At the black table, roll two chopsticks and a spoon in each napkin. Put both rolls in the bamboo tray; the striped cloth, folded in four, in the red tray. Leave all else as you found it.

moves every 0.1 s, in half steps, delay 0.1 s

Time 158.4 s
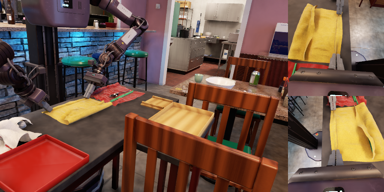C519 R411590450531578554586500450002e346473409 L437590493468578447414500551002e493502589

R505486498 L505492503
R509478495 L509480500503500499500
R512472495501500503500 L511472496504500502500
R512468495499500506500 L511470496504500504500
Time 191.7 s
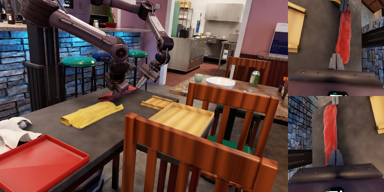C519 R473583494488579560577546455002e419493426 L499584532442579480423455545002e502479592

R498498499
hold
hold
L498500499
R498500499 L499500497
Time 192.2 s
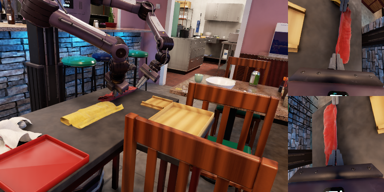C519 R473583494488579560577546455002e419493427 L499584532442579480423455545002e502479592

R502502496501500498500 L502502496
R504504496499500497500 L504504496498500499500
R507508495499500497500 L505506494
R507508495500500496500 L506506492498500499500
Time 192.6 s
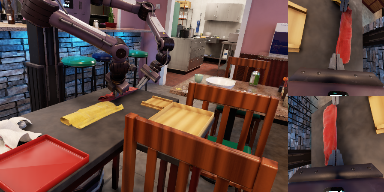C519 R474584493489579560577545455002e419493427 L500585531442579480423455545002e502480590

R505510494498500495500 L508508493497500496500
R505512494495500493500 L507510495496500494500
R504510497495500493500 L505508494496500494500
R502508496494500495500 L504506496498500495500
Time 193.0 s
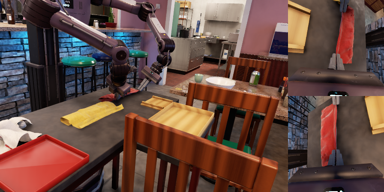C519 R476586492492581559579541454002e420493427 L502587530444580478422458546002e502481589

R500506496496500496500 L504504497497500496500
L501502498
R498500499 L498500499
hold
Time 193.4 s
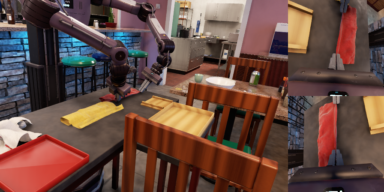C519 R477588492494583556580537453002e419494427 L503588529446581477421460547002e502481589

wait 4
L496498500
hold
hold
hold
R496500500500500500511 L497498501501500498511
hold
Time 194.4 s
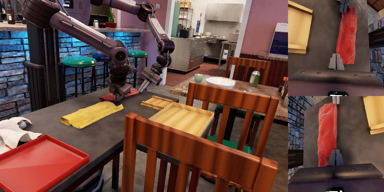C519 R477588492494583556580537453002e420494427 L503588529446581477421461547002e502481589

L498498499500500500500
R498498499
hold
hold
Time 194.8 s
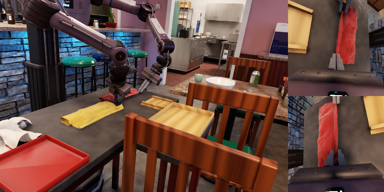C519 R477588492494583556580538453013e420494427 L503588529446581477421461547002e502481589

hold
hold
hold
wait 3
R498498499499500497500 L496498498498500499500
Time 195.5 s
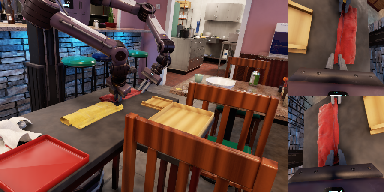C519 R477588492494583556580538453013e420494427 L503588529446581477421461547013e502481589

R501498498497500496500 L499498497497500496500
R504500496495500493500 L504500496496500489500
R510502494491500487500 L511500492493500483500
R514502489488500483500 L512500490492500480500
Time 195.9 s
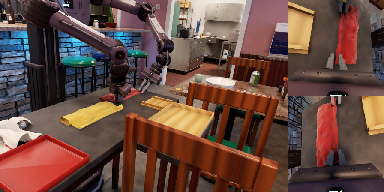C519 R478588491498584554582533452013e419493427 L504589528451583475419466548013e502481591

R517502488487500482500 L514502489490500479500
R521502486487500482500 L518502487490502479500
R522500486489500486500 L521500484494502481500
R520496487490500488500 L521494484495500484500
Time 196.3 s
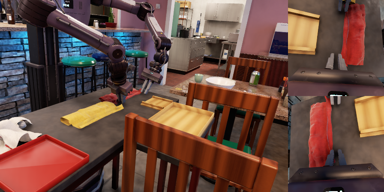C519 R482589488509589545585517450013e418493425 L508589526463588470415482550013e500480596

R517490493492498489500 L514488485495500487500
R510482498493498492500 L506480487496500489500
R505476503494500495500 L498474490498500490500
R501474507496500496500 L492472494499500493500
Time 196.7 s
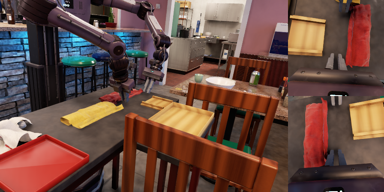C519 R486587487514591540586508450013e418491425 L512586522472590467414492551013e500479598

R497474510496500496500 L487474496498500495500
R491478513497500496500 L481478497500500496500
R488482514497500496500 L478482500500500496500
R491488509 L484490501
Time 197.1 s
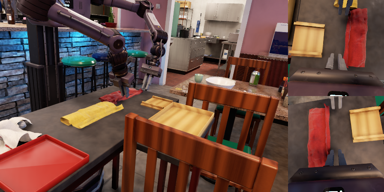C519 R486582490517591537586504450013e418489424 L509581522475591466414496551013e499476602

hold
hold
hold
hold
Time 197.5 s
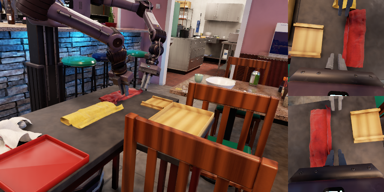C519 R485581491518591536586503450013e418488423 L508581522476591466414496551013e499476604

R489494508500500500540 L484492501501500498540
R483488516498500499540 L474486503502500496540
R482484518496502498540 L471482504500500496540
R484482519497500496540 L471482504500500496540
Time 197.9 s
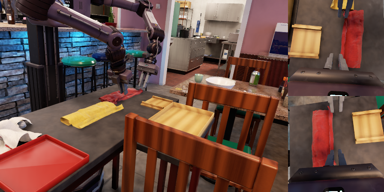C519 R483579493518592536586503449013e418488423 L504579522477592467414497551025e498475605

R484484519499500497540 L471484504500500496530
R484486519498500499540 L471488504
R481492520498500499500 L471492504501500498500
R480496519 L470496507
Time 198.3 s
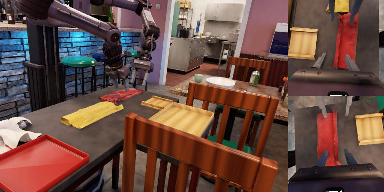C519 R480576497519592534586501449062e418487423 L499576523480592466414500551063e496474609

R476502517 L469500509
R476504517 L469504509
R475504519 L469506509501500498500
R478504518497500501500 L469504509
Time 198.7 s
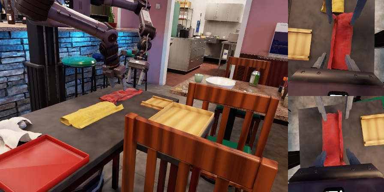C519 R476577501520592534586500449066e417489423 L492577525480592467414500551063e495474612

R476506517 L471504510
R476506517 L471504510502500501500
R479504516 L471504508
R482502513 L474502507
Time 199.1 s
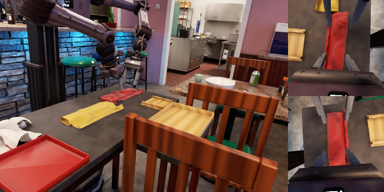C519 R471578505519593533586500449066e418490424 L486578528481593468414500551063e493475614

R487502509 L482502505
R491500505 L490500502501500498500
hold
hold
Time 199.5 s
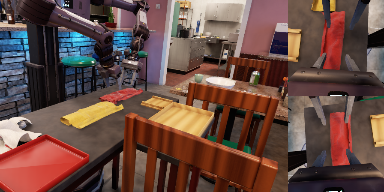C519 R469579507519593533586500449066e418491424 L483578529481593468414500551063e493475615

hold
R498502499 L497502501
R497504501 L497504501
R497512501 L496510498
R498518499 L496518498
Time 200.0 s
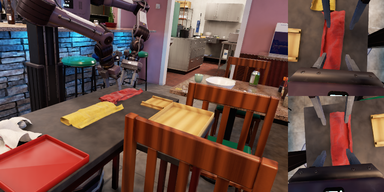C519 R469579507519593533586500449066e418491425 L483579529481593468414500551063e493476615

R498522499 L496524500
R497524501 L496524498
R497526501 L498524499
R497524501 L498524499
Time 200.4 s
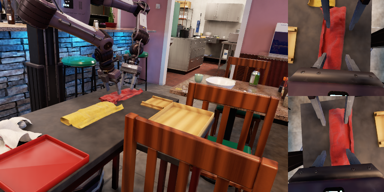C519 R469585508519593533586500449066e418494426 L483585529481593468414500551063e494478613

R498522499 L496522498
R498520499 L496520500
R497514501 L498514499
R497506501 L498506499
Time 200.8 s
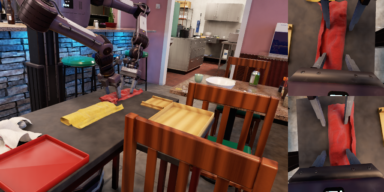C519 R469590508519593533586500449066e417496427 L483590529481593468414500551063e494480611

hold
hold
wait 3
R498500499499498502497 L498500499499500502497
R498500499499498502496 L498500499499500502496
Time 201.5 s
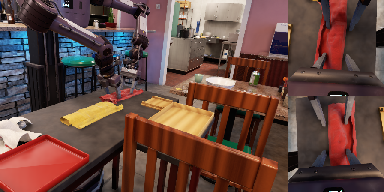C519 R469590508519593533586500449066e417497427 L483590528481593468414500551063e494481611

R498500499500500500500
L497498501
hold
R496500500500500500497 L498500499501500498497
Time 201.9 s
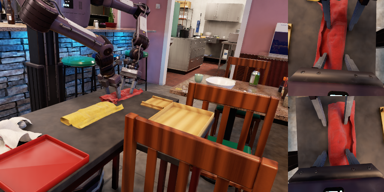C519 R469590508519593532586500450062e418496428 L483590528480593468414499551059e494481611

hold
R497500501500500500497 L496498500500500500497
hold
R498500499500500500497 L498500499500500500497
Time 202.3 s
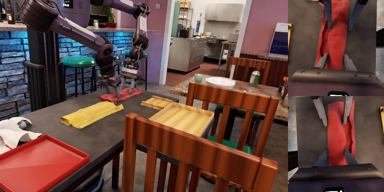C519 R469590508519593532586500450056e418497428 L483590528481593468414500551053e494481611

hold
R498500499500500500497 L498498499500500500497
hold
R497500501500500500497 L498500499500500500497
